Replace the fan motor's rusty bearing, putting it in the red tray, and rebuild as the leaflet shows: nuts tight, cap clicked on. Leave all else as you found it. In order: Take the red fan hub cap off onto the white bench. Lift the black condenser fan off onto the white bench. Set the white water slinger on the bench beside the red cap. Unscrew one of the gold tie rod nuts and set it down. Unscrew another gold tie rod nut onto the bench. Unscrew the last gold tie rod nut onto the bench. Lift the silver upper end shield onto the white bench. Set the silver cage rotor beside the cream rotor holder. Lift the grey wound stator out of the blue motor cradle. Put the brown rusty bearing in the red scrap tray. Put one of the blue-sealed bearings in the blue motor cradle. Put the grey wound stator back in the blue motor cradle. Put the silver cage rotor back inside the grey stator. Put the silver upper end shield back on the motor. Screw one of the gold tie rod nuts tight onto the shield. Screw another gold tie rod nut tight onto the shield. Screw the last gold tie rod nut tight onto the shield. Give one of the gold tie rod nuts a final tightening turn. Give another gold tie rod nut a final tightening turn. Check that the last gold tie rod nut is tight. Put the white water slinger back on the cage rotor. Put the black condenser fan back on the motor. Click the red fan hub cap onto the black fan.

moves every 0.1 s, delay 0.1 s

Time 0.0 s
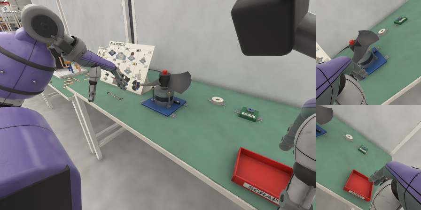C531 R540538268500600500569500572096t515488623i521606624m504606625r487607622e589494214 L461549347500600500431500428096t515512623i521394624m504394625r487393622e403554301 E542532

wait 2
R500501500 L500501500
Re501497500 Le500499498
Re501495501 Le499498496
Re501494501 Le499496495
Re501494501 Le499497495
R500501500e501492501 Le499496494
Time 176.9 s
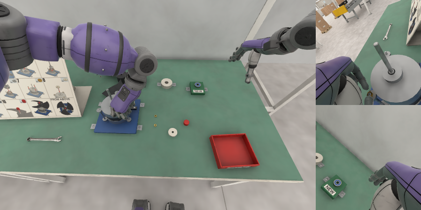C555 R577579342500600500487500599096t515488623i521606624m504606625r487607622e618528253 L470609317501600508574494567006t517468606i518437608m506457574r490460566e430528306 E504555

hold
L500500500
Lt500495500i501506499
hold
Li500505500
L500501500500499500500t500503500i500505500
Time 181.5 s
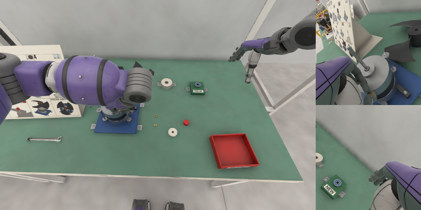C555 R577579342500600500487500599096t515488623i521606624m504606625r487607622e618528253 L469609317506600504595495469000t517465606i519445608m506456563r490458556e418546298 E504555

Li501506497r500499499
Lt500497499i500503499
L500501500t500501500i500500499r500501500
Li500499500r500501501
L500501500500504500500t500502500i500498500
L500501501500521500500t500503500i500497500
L499500502500540500500t500504500i499496500m500500501
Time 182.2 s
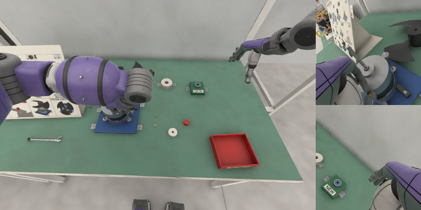C555 R577580342500600500487500599096t515488623i521606624m504606625r487607622e618528253 L469609317507600503591495458003t517468606i519443608m506456563r490458556e417545298 E504555

L499500502500551500500t500501500i499495500m500501505r500501504e469479488
L499500502500554499500m500500506r500502506
L500500502500553499500m500500506r500502506e463479476
L501499502500553500500t500499500m500500506r500500505
L501499502500554500500m500501504
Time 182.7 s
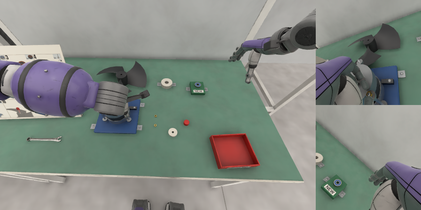C555 R577579342500600500487500599096t515488623i521606624m504606625r487607622e619528253 L469609318506600496520495402006t517468606i518438608m506456571r490460564e399535289 E504555

L501500501500553499500m500500502r500500502e471482472
L501499502500553499500m500500502
L502500501499553499500r500500501
L502499502500546499500e497477497
L501499502500537498500
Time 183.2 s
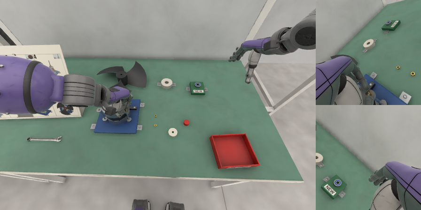C555 R577579342500600500487500599096t515488623i521606624m504606625r487607622e619528253 L469609318499600492434494425006t517468606i518438608m507457574r490460566e391525280 E504555

L501499501499533499500
L501500501500529500500e515475515
L501499503501526500500e509491509
L501500501500525500500e501512502
L501499500499525500500e497523499
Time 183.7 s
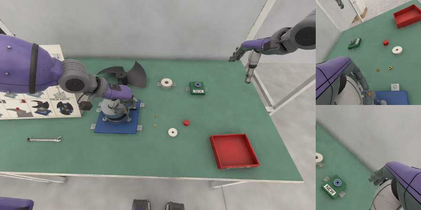C555 R577579342500600500487500599096t515488623i521606624m504606625r487607622e618528253 L470609319496600494407494464006t517468606i518438608m507457574r490460566e395519285 E504555

L501500499499530500500e499529501
L501501499500541500500
L502500499500550499500
L503500498500554499500
L502500498500554500500
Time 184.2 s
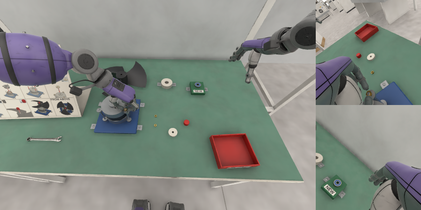C555 R577579342500600500487500599096t515488623i521606624m504606625r487607622e619528253 L470609318493600497409495542006t517468606i518438608m507457574r490460566e401530290 E504555

L501500498500553501500e535503526
L501500498500553501500
L500500498500554501500e536498522
L499501498501554501500
L498500499501554501500e531495515
